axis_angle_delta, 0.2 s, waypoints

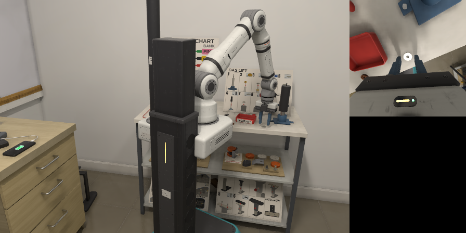R 524 -148 27, 0 1 -100, -2 -100 -1, 36. Base. Camera -992 -608 606, 76 55 -34, 58 -81 0

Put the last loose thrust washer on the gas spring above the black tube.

position: 0.0 0.0 -1.2; rotation: 0.82 0.56 0.14 0.1
base: 0.0 0.0 0.0
